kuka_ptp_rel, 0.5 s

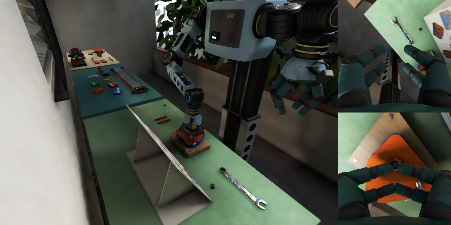R joints 43 3 -94 80 -137 78 -53, 312 65 64, 1 0 -100, 73 -69 1, 7, tips 19 -11 109, 19 12 109, -19 5 107, -19 -5 107. L joints 74 121 -72 136 -81 87 -21, 261 429 383, 0 0 -100, 79 -61 0, 30, tips 19 23 131, 19 -23 131, -19 -23 131, -19 23 131. Torso joints 934. Base. Camera 746 645 620, -41 -76 -50, -88 48 -2

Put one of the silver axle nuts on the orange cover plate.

R: PTP_REL {A1 -7.24, A2 -4.50, A3 8.75, A4 -4.95, A5 -7.94, A6 3.49, A7 52.65}
R: GRIP(0.0)
L: PTP_REL {A1 -0.08, A2 -0.22, A3 -0.03, A4 -0.12, A5 -0.08, A6 -0.02, A7 0.09}
L: GRIP(29.9)
